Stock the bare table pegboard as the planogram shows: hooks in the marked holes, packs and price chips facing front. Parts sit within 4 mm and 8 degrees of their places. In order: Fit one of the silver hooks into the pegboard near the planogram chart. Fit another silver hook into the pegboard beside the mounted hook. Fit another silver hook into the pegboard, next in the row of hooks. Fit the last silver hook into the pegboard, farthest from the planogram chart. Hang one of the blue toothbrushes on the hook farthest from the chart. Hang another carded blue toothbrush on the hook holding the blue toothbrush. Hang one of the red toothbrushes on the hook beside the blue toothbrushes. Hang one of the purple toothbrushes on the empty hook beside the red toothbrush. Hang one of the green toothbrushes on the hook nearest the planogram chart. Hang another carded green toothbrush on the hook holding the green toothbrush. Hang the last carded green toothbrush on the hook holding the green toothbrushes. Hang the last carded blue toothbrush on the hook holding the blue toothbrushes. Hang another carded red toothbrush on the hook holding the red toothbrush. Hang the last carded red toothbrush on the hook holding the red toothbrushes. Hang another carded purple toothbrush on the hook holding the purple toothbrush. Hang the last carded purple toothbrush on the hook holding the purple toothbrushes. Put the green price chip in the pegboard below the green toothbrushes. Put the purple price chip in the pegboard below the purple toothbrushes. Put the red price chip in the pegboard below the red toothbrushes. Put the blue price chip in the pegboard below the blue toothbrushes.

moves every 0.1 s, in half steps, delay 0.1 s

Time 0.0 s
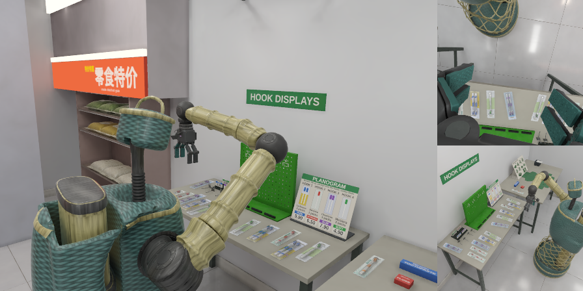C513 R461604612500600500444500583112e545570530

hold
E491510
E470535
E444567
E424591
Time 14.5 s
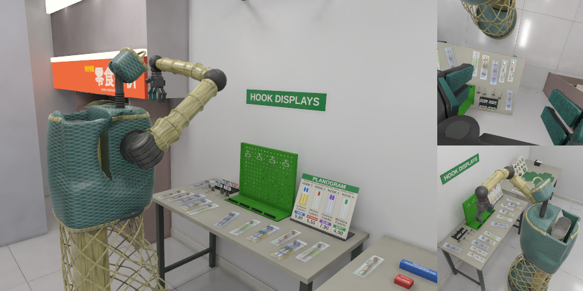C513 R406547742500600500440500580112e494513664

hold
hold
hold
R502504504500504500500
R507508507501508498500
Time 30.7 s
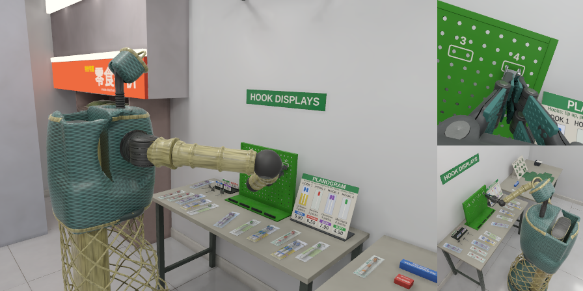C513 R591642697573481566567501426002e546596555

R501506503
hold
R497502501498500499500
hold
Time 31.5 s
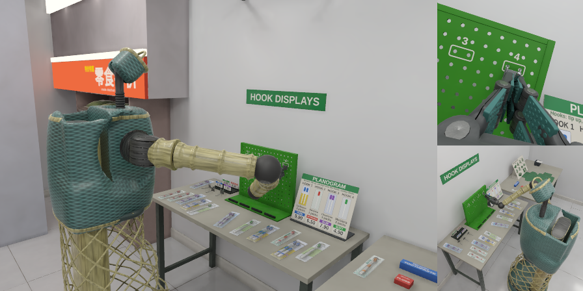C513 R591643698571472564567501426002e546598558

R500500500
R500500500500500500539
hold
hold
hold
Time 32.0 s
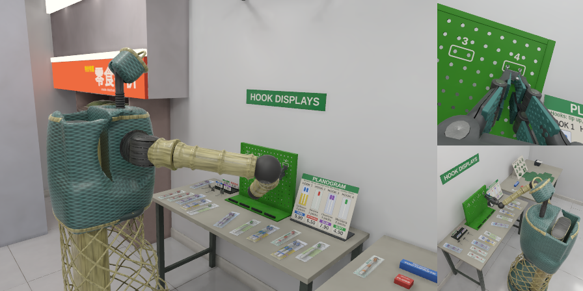C513 R591643698571472564567501426021e546598558

hold
hold
R486500488
R469502477499500502500
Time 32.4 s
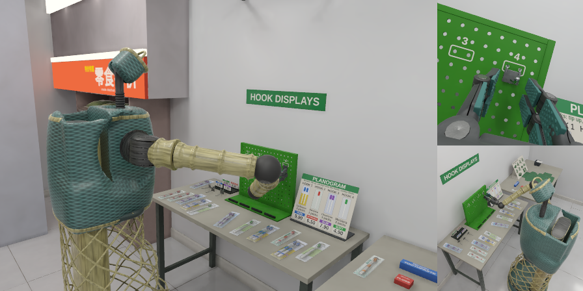C513 R591643698571472564567501426045e546598557

R446504476494500506500
R425508491488500511500
R414516522481500518500
R411524554475500524500
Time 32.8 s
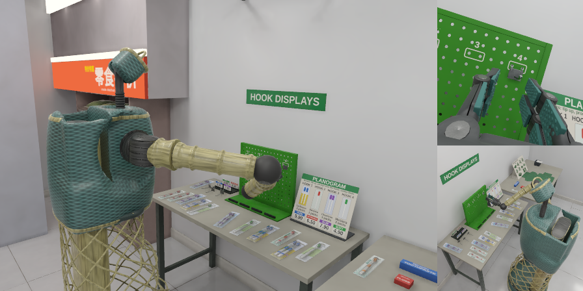C513 R581644694573478565567500426045e545597552

R415528578472498527500
R418530587471498529500
R421530589471498529500
R423530591471498529500
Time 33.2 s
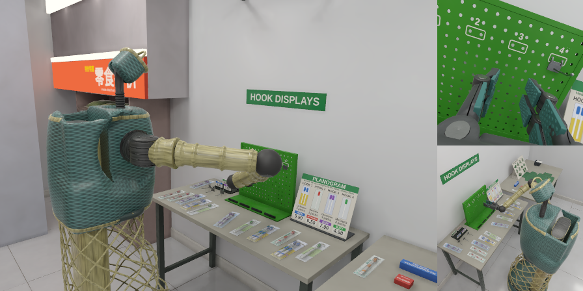C513 R562650708574506567568499426045e548593566

R423532591470498531500
R423532591470498531500
R423534588468496529500
R424536586468496529500
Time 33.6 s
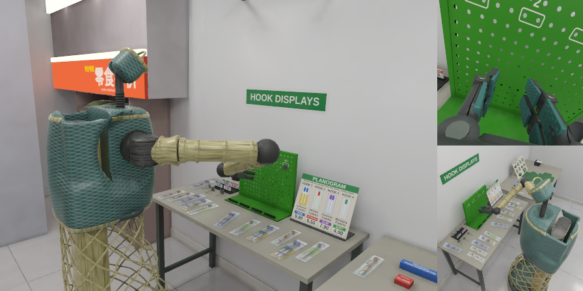C513 R543659730567540563569497428045e549585598

R422538585470498531500
R422542585470498531500
R423544583470496531500
R424546579470496531500e469504604
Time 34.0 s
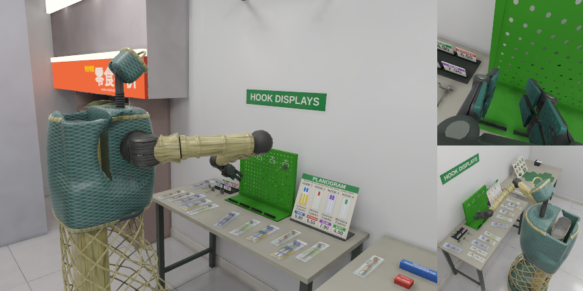C513 R529666747556563554571497430045e546582618

R421550575473496530500
R421558568473498530500
R426566554473498530500
R433566540475496527500
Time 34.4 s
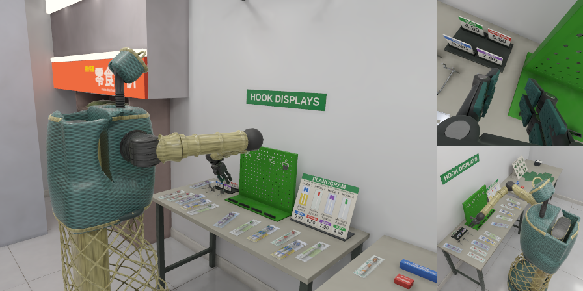C513 R512678763538584539573498432045e538584641

R451552520482496519500
R471534507489498512500
R488516499496500507500
R497506498
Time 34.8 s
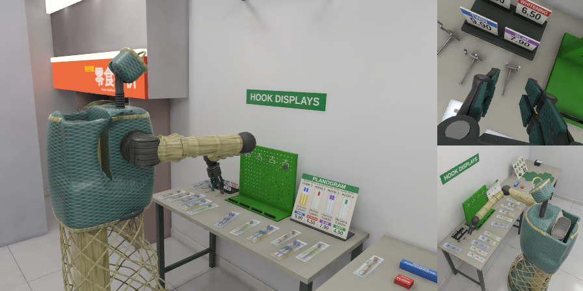C513 R501689769524593526575500434045e533591652

hold
hold
R502506504500500500472
R506516506
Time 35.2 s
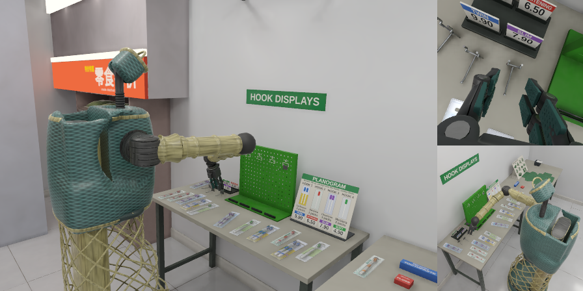C513 R500690769523594526575500434045e533592652

R508526510
R511530512498502499500
R512524515
R512514518500500500500
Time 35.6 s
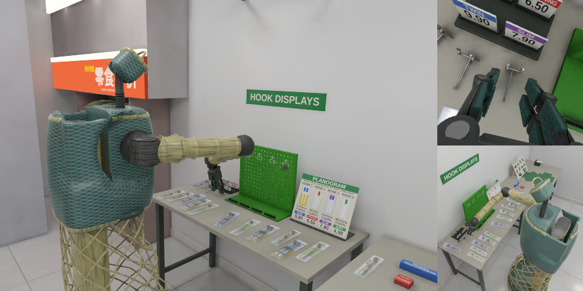C513 R503696771523594525574499433039e531595654

R514506519
R517502518
R516506515
R514508514
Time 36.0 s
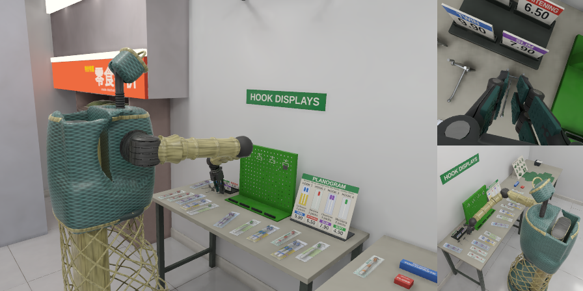C513 R506698776523594525575500433017e529597657

R509508511
R506504506504500498500
R495500497512500489500
R487494487520500480521
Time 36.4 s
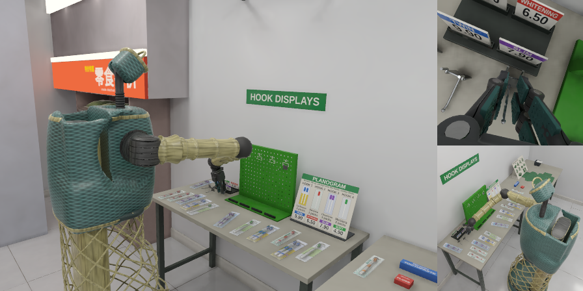C513 R507699777526592529574500433017e529598657

R486492486522500481500
R491494489517500485500
R493498496510500492500
hold
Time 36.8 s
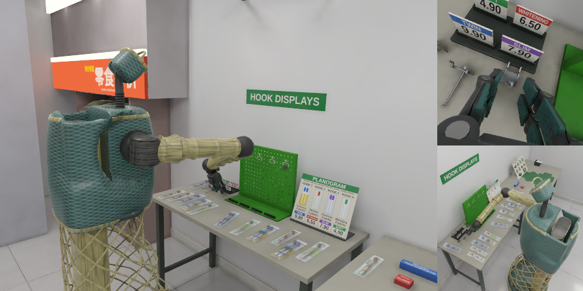C513 R505698775536584540575500433038e531597654

hold
hold
R498502499502502497476
R498504499504506493500
R494508498509510489500
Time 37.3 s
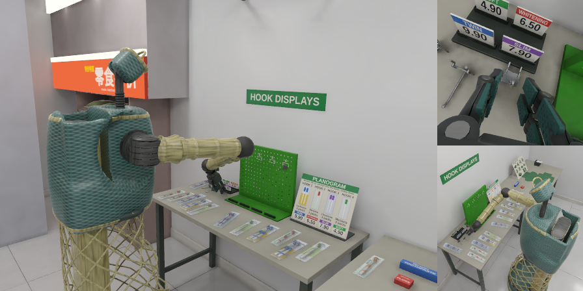C513 R505698775537584541574500433032e531597654

R491510499513512484500
R492510497511510488500
R496506499508508491500
hold
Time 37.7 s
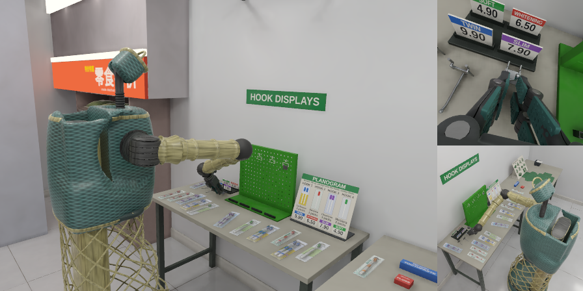C513 R504700774547577543569499427014e529601656

hold
hold
R498500499500500500486
hold
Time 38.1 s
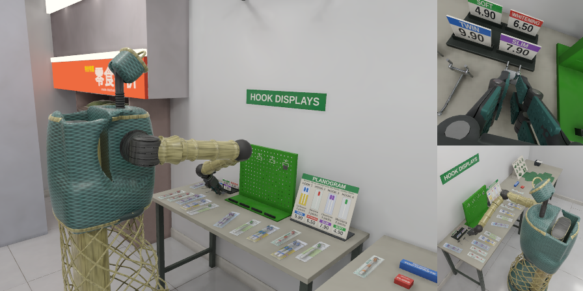C513 R503700774549575544567499426014e529602657

hold
hold
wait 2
R500492500
R501480498
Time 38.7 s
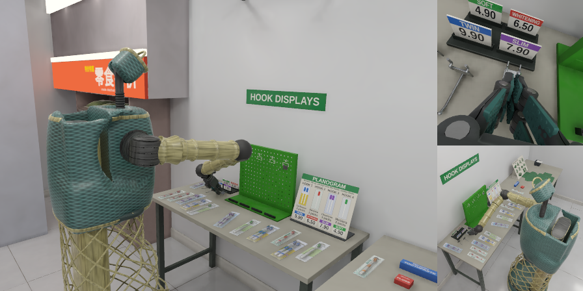C513 R503700774549575544567499426002e529602657

R506458492
R512438479
R525422459e532448452
R538414443e541442431
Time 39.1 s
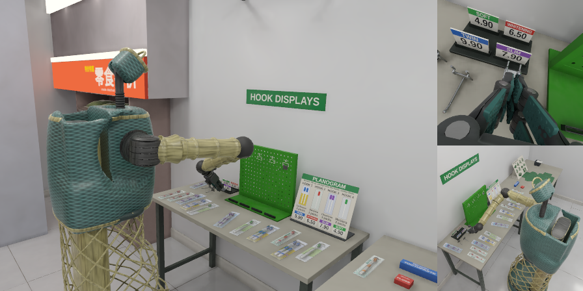C513 R505690771549575544567499426002e533593650

R548416428
R553420420
R556428415
R560432413500502500500
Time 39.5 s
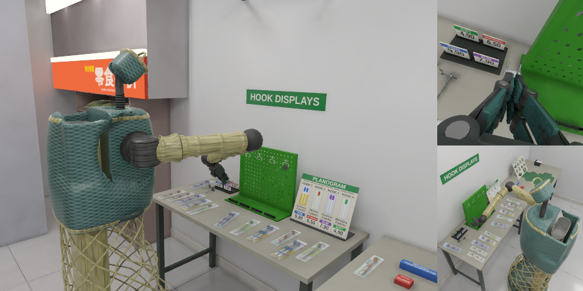C513 R514674757549575544568499426002e540583636

R563436412
R563438412
R565438413
R569438414
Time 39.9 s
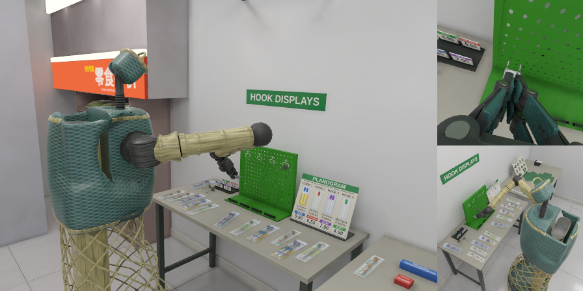C513 R527659738550575544567500426002e546572612

R571440415
R574440417
R575440423501502498500e496478387
R580438433e492480396
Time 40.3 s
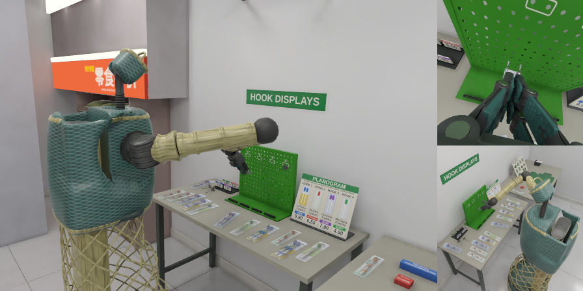C513 R543646720549575544567500426002e547563586

R583442452e489480423
R584446472e489482447
R570456496e494486477
R552468513
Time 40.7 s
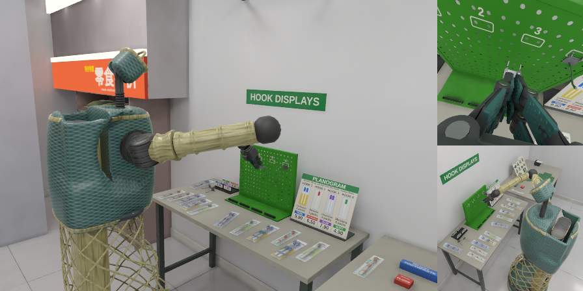C513 R561633708550574544567500425002e545559568

R531482515
R514490512
R503496507
hold
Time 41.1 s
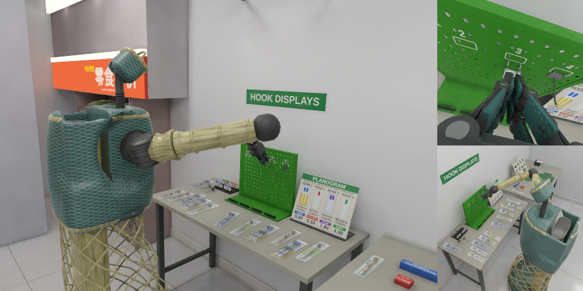C513 R569629711550574544566500425002e545558569

R499500502
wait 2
R499500502
R502500504
R504500505
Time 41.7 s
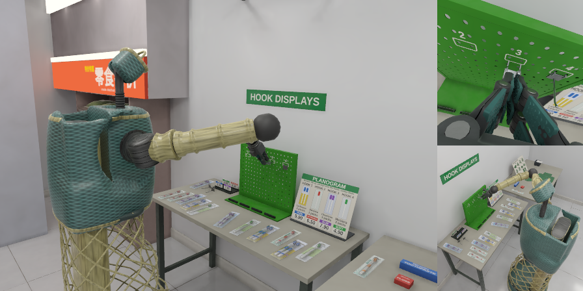C513 R569629711550574544566500425002e545558569

R504498508
R506496509
R507496507
R506496506
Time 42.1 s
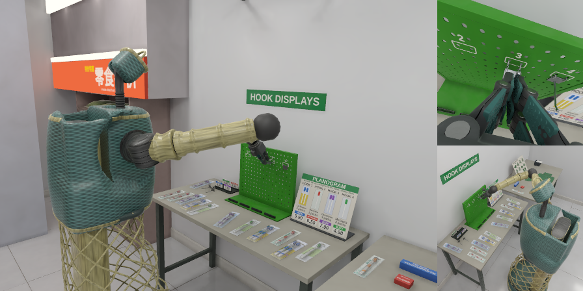C513 R570629713550574544566500425002e545557571

R506496506
R504496505
R502496504
hold
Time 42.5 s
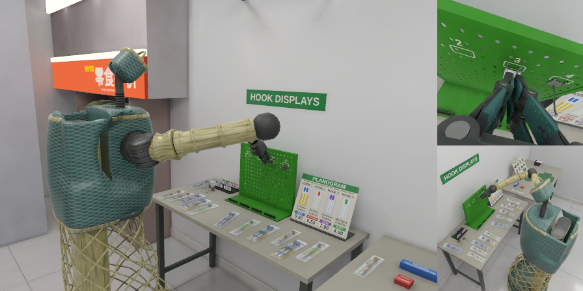C513 R571628714550574544567500425002e545557572

hold
R500500500
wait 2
R500502500503500495500
R500508500509500489500
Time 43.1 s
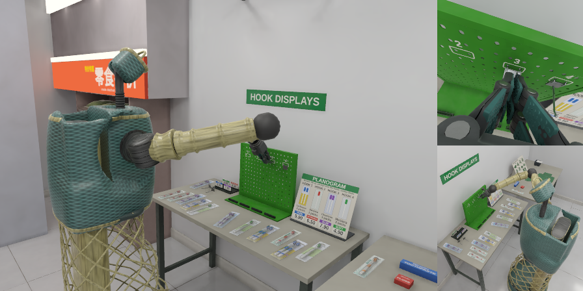C513 R572628714551574545566499425002e545557572

R498514499519500479500
R497520498526500472500
R498522499528500468500
R500524500529500467500
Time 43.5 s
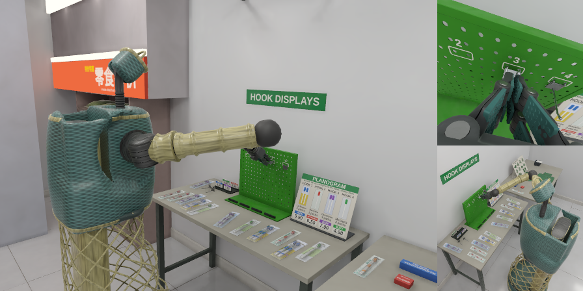C513 R572631714562557554566500425002e546564568

R499524502531500468500
R499522502531498468500
R502522504529498467500
R502522504529500467500
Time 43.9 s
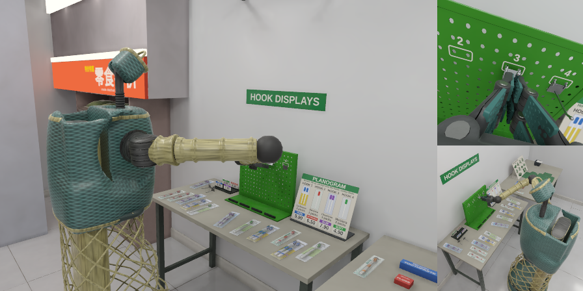C513 R572636714572528564566500425002e548579565

R503522507530500465500
R504522508530500465500
R506522506531500468500
R506520506528500468500
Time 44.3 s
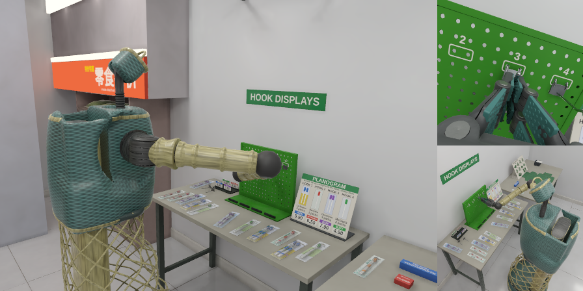C513 R573640715575495566566500425002e548596567

R504514508522498474500
R502510504517500482500
R501504503
hold
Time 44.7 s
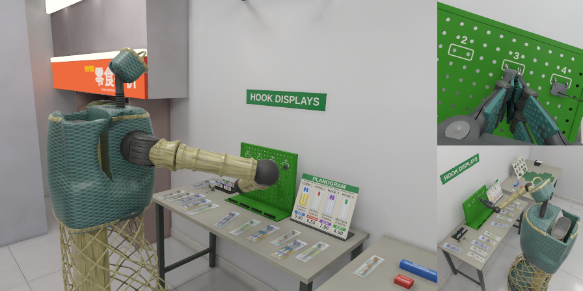C513 R575643716572473564567501425002e548606571

hold
R498500499
R498500499500500500539
hold
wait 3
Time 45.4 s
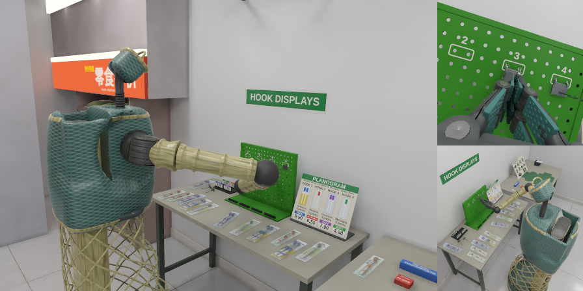C513 R575643716572473564567501425002e548607572

hold
hold
hold
hold
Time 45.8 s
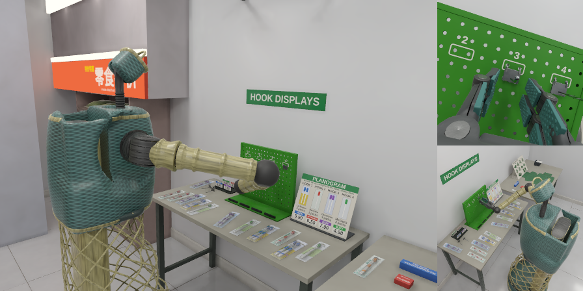C513 R574643716572473564567501425045e548607572

hold
R487500491
R472500481
R447504479495500504500e497506476
R427508487491500511500
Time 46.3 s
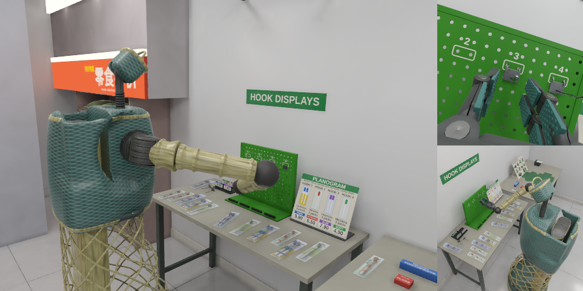C513 R572644714572474564566501425045e547607570

R416516518482500519500
R412522552478500526500
R413526577476500529500
R416530583473500530500
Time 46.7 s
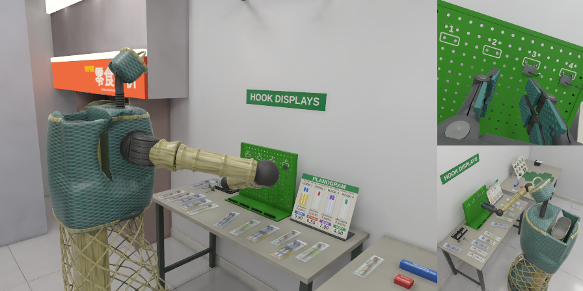C513 R552648719575495566566501425045e548607579

R420532584472500532500
R422532585472502532500
R424530586472502532500
R421534587473500533500
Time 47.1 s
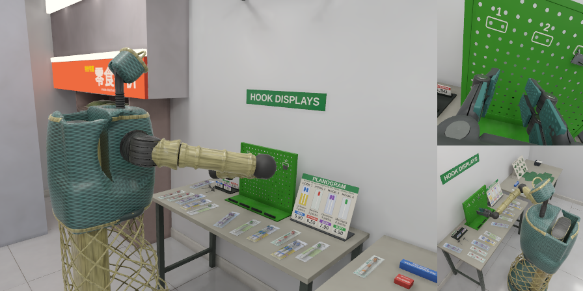C513 R535655738573526563565501424045e548605604

R422536585473500533500
R423536583472500532500
R421538582472500532500
R420540581473502533500e462516604
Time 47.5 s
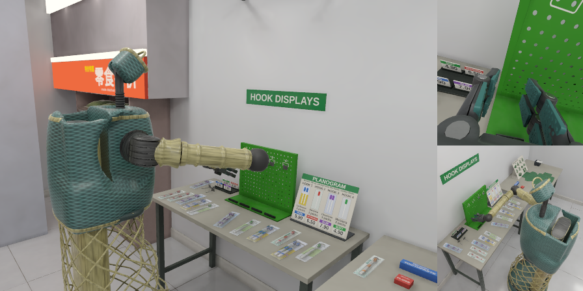C513 R520662754565551556565501424045e544605622

R421544580473502533500e456526598
R423548576473500533500
R422552571475500531500
R421558565473500530500
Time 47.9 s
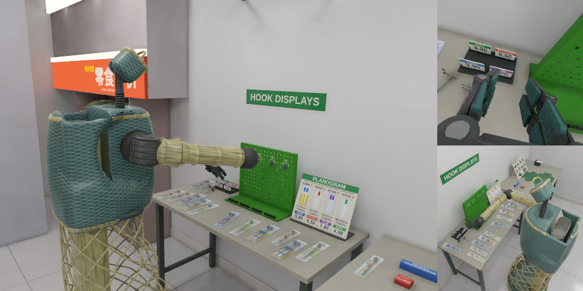C513 R503672772550575542564501423045e534609645

R425562551474500528500
R434564535477500528500
R452552518484500521500
R472534506491500513500
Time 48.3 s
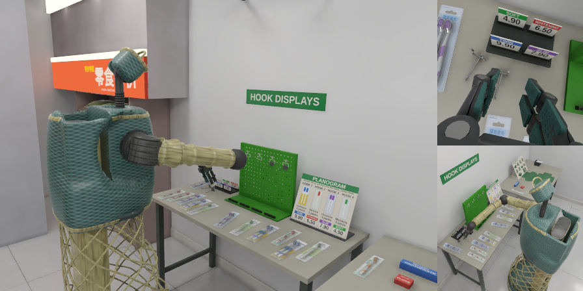C513 R487685783532591525564499423045e522616662

R487516501
R497504501499500502500
hold
hold
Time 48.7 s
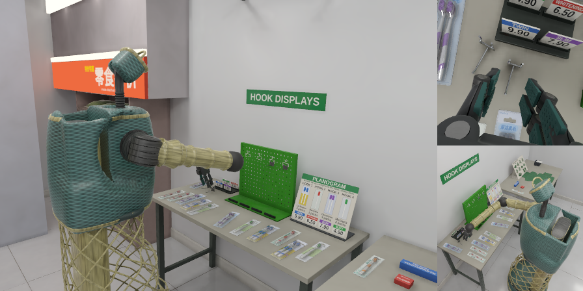C513 R483690784526594521563500423045e519619665

R503506502500500500472
R507516504
R512526508e494518501
R514530512e493522500
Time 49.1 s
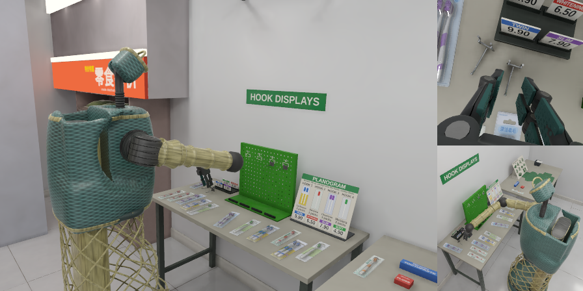C513 R484692785526594521563500423017e518621665

R516524513503500499500
R517512514
R517506514
R518504517
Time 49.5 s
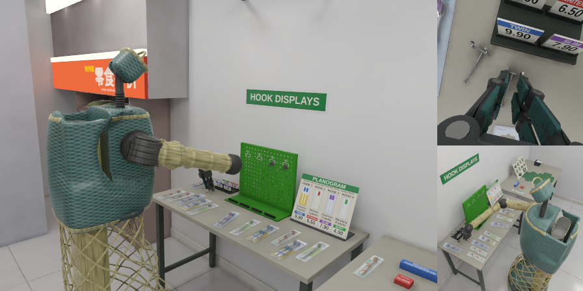C513 R488697788526594522563500423017e517623666

R517506514
R516508513
R512508511
R508504506502500497500
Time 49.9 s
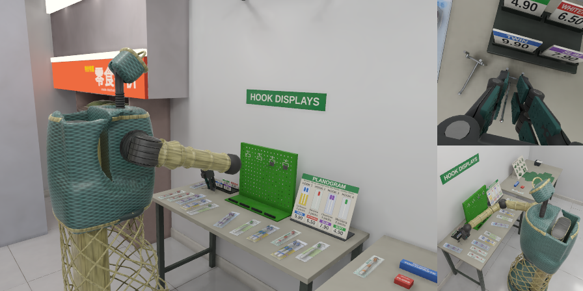C513 R491698791526594522563500423017e516623667

R498498496509500487500
R486494488517500478521
R484494487519500479500
R487496491515500484500
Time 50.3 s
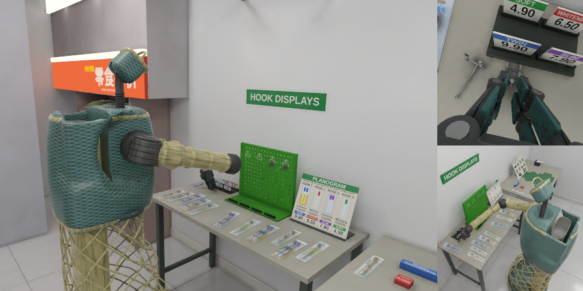C513 R491698791535590528563500423022e517623666

R491498496509500489500
R497500498
hold
hold
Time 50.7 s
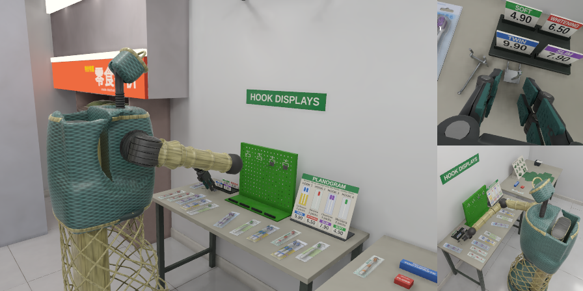C513 R489698789542584535563500423038e518623665

R503502499497494501476
R506504499497488501500
R506506499497486501500
R504506498497488501500
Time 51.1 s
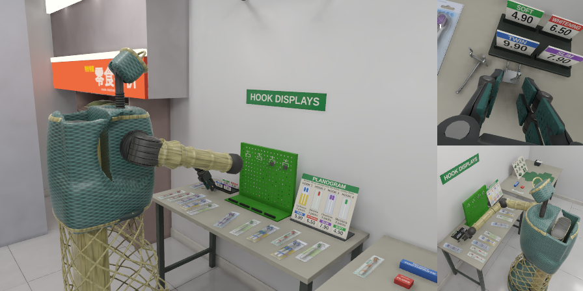C513 R490698789540584536568499426016e519622664

R504504498499492502500
hold
R500500500500500500500
R497500501500500500486
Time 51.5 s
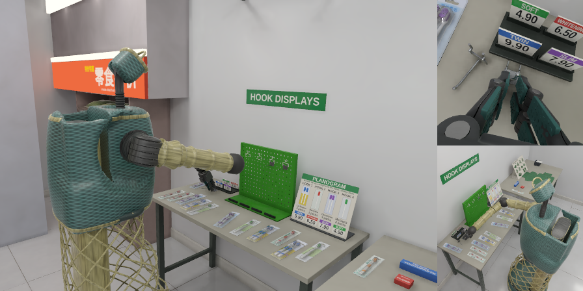C513 R490699789537585537571499430014e520622662

hold
hold
hold
R500498500
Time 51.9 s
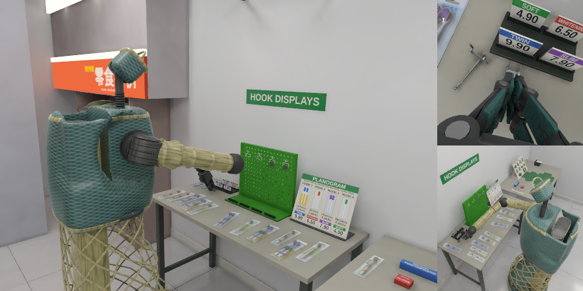C513 R490699789537585537571499430002e520622663

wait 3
R500494500
R501482498
R504460493
R509440482501502498500
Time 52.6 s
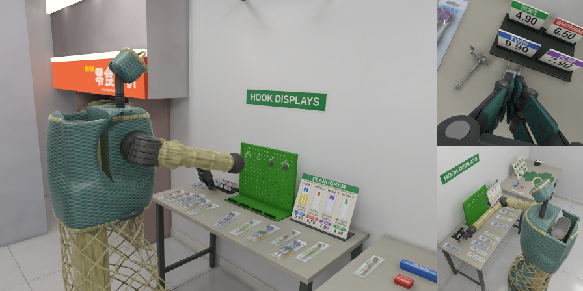C513 R490696788537585537571499430002e521619662

R522424464502502497500e535462466
R534416446502502497500e546462444
R544418433502502497500e551454433
R551422423502502497500e554452423
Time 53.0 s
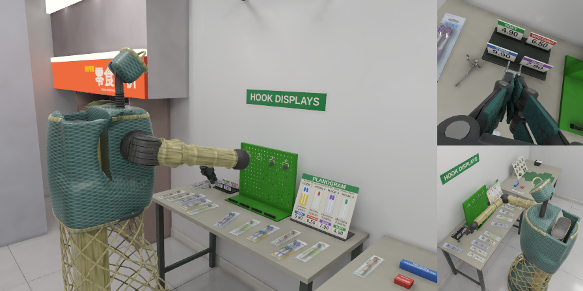C513 R495682781539584538571499429002e528613655

R555428421502502497500
R557432418502502497500
R560434417502502497500
R561436416502502497500
